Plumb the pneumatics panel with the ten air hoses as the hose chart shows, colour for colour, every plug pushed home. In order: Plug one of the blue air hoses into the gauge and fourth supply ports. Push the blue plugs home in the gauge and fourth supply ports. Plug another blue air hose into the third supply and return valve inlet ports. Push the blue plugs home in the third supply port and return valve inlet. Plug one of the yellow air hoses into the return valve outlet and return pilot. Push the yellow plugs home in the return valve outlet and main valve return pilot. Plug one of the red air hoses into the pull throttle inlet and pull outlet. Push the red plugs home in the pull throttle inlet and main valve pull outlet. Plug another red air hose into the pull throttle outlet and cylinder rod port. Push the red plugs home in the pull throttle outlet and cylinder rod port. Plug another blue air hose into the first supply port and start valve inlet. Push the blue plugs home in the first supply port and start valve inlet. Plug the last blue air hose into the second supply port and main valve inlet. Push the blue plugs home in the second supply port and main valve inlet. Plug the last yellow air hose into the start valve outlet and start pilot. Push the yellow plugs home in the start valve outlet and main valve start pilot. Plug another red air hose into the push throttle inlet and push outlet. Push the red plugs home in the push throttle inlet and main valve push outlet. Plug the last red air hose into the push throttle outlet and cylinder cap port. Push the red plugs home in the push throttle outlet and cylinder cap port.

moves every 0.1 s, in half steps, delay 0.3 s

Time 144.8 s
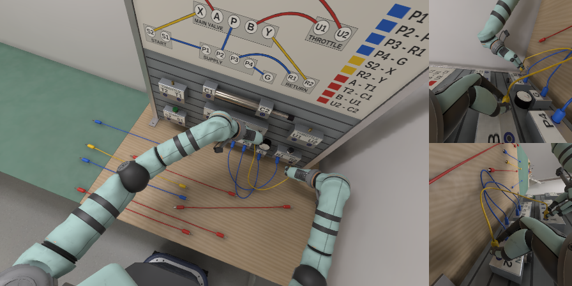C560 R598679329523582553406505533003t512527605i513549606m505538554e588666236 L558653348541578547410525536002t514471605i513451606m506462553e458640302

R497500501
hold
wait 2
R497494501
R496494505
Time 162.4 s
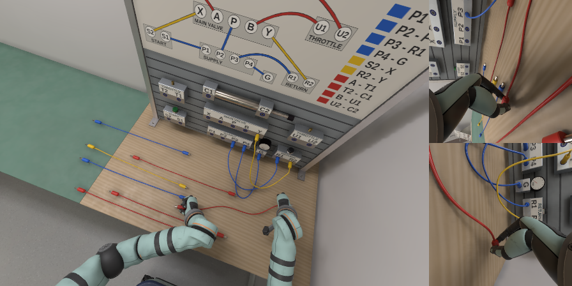C560 R591689298553584505492499600002t513529605i513550606m506537554e560678206 L493696294448585508478495403002t512471604i513450605m506463556e441678252

R425440483501482509500t501513496i502488496 L505452489492546488500t501488496e457472540
R421442477501482507500t501514495i502486495 L506446485493546486500
R417444471499480506500t502515495i502485495 L507444483495546487500
R417446464500476504500 L508442482498546488500
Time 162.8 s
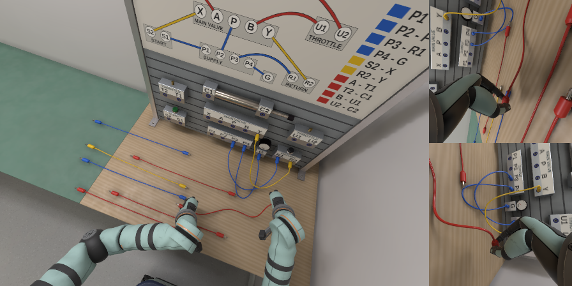C560 R576675296547588512480498598002t512529605i513550606m506538553e556678210 L494687292460590519445493417002t512471604i514450605m506463553e430672262

R421448457501474503500e476502509 L508442477501546487500
R427450451501472503500t502514495i503485494e499498502 L510442472503546488500
R434450445502470501500e504496502 L509444469504546491500
R446452439503468499500e511494500 L511446465507546494500
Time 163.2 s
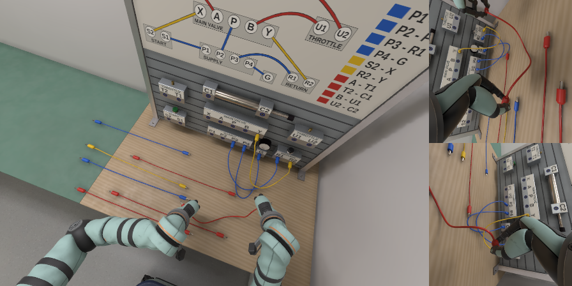C560 R558663288542589521463496593002t512529604i513550606m506538553e549680212 L497675289477593529419499441002t512471604i514450605m506463553e423667267

R455454437502464496500e549482488 L511448464511546496500
R468456434501462494500e586466476 L510452463512546498500
R477458431501460494500e585462474 L508458462513546501500
R487462435501456494500 L507466464515546505500
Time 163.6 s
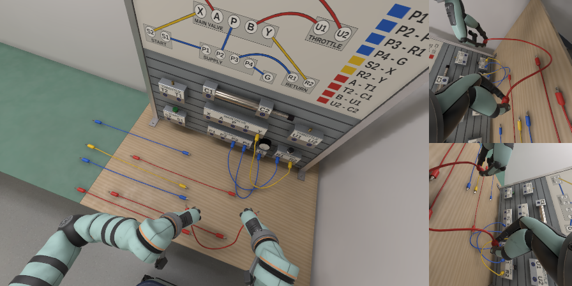C560 R545653276537587533441494580002t512529605i514550606m506538553e554678211 L500663282494592540404505474002t512471604i514450605m506463553e420664269

R494466447501460492500 L504472471515540505500
R497480471500476496500 L501484483508522501500
R498492490 Lt502490497i501510496
Rt503513496i501488496 Lt502494499i500506498
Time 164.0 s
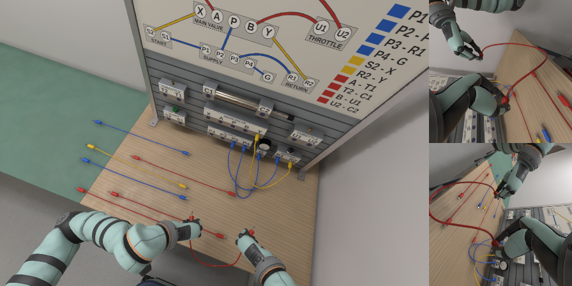C560 R542645263531584545419498559002t512529605i514549606m506538553e570671205 L502656275507586550400504508002t512471604i514450605m506463553e420661271

Rt502508498i500492498 Lt502496499i500505499
Rt502507498i500493498 Lm500500501
Rt502508498m500500501 L499496497i501505498
R500496496 Lt500495498
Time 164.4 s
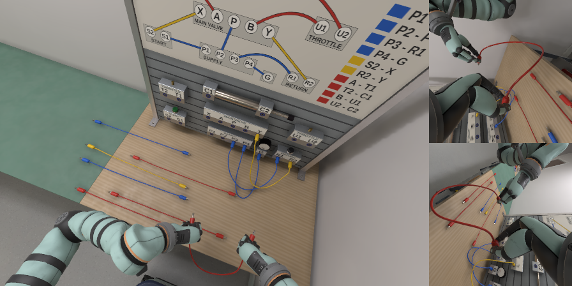C560 R542645262529584546417498556002t513529605i514550606m506538553e571670204 L502656274509586550401504511003t513472604i513450605m506463553e419661271

hold
hold
L499496497
hold
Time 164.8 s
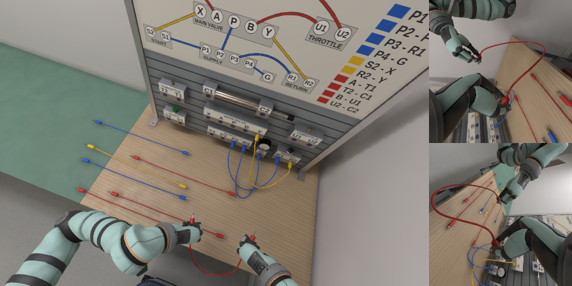C560 R542645262529584546417498556003t514529605i513550606m506538554e571670204 L502656274508586550401504511003t513472604i513450605m506463554e420661271

hold
hold
R500490485501480494500 L499492491507518505500
R504484471501462487500t500508498m500500501e515490491 L500488485514534508500
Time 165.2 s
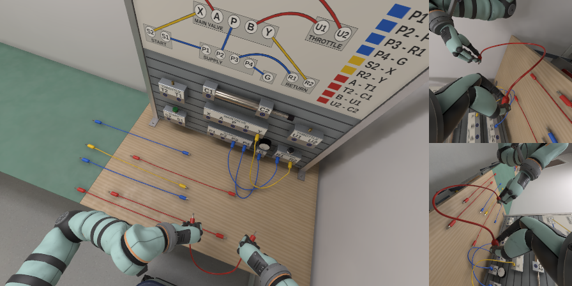C560 R542645262529584546417498556003t514529605i513550606m506538554e571670204 L502655274508586550401504511003t513472604i513450605m506463554e420661271

R504486476502466490500 L499488487514530508500
R501490487501476494500t500510497i502490497 L499492491508522506500
Rt500509497i501492497m500500499 L497496497503512503500
R499496497498496499500t500508497
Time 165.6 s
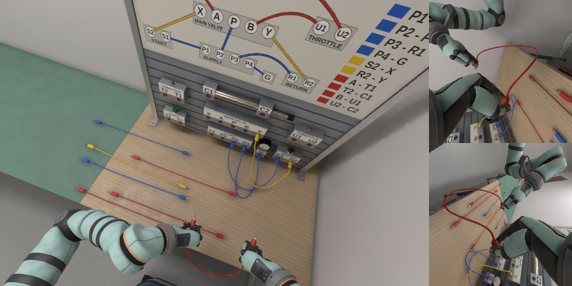C560 R543643258524582553407504536003t513529605i513550606m506538555e574668203 L503654272514582555405497530003t513472604i513450605m506463554e419659272

Rm499500500
Ri501492498
Rm500500501
hold
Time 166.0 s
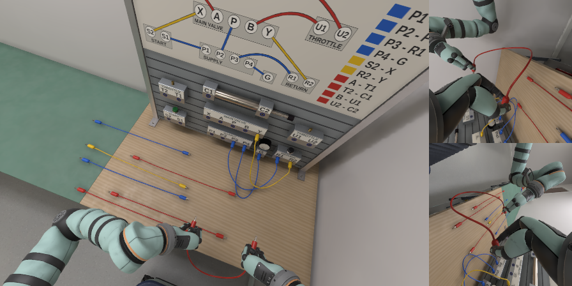C560 R543642258523582553406505533003t513529604i513550606m505538554e575667202 L503654272515582555406495533003t513472604i513450605m506463554e419659272

hold
B503500500
B514500500
B528501500
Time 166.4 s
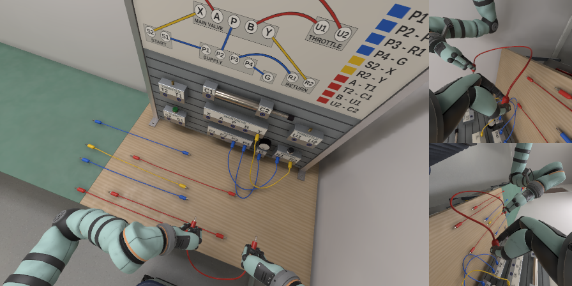C560 R543642258523582553406505533002t513529604i513551606m506538555e575667202 L503654272515582555406495533003t513472604i513450605m506463554e419659272

B540501500
B547501500
L500500504500500500500 B549501500
L498494495 B546501500
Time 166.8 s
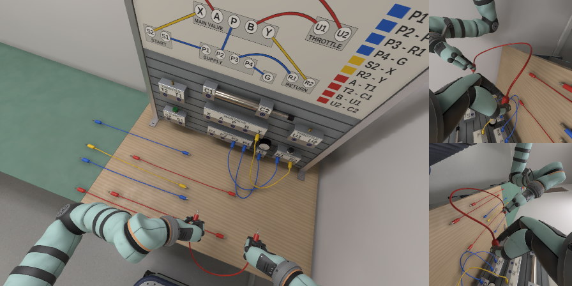C560 R546642267523582553406505533002t513529604i513551606m506538555e578668213 L506653281515582555406495533003t513472604i513450605m506463554e423659282

B538501500
B525501500
B510501500
hold
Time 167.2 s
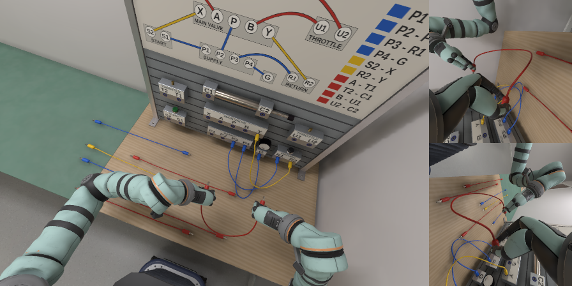C560 R553643288523582552406505533002t513529604i513551606m506538555e585667232 L513654302515582555406495533003t513472604i513450605m506463554e429658302

hold
Rt499507498
hold
hold
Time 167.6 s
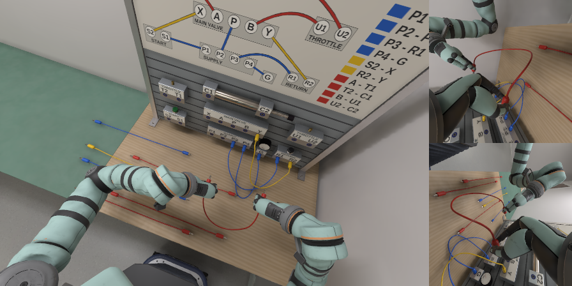C560 R553642288523582553406505533002t513529604i513551606m506538555e586667234 L513653303516582555406495533003t513472604i513450605m506463554e430658304

hold
hold
hold
hold
